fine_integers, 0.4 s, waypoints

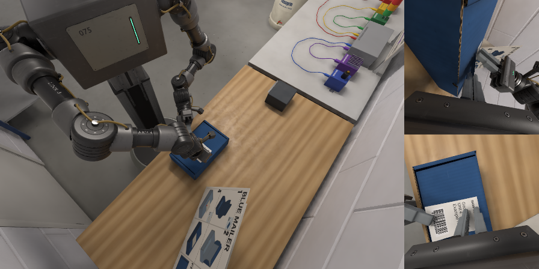R 499 117 87, -7 33 -94, 96 28 3, 12. L 407 102 90, 92 -33 -21, 25 7 97, 0. Base. Camera 776 -47 927, -38 22 -90, 53 85 -2
49933,11734,8707,-17082,-22959,-3321,1244,40724,10223,8964,14282,11721,7628,16,0,0,0

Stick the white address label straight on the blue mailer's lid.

49928,11753,8006,-17099,-22963,-3339,1243,40469,10173,9394,14290,11714,7624,1516,-1,3,0
